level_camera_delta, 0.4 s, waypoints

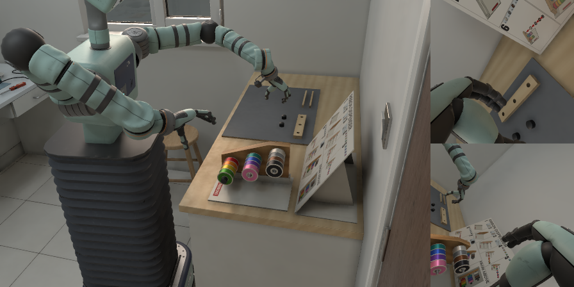R -70 535 969, 40 86 30, 70 -50 51, 81, tips 13 -10 103, 18 89 104, 3 90 105. L 210 687 1505, -18 90 39, -98 -21 5, 54, tips 13 -6 104, 18 -72 105, 4 -72 105. Base. Camera 875, -2 51 86, 100 5 0

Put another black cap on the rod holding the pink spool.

R500500501t500500500i500500500m500500500 L545613600454479475501t500500500i500500500m500500500 B500500500
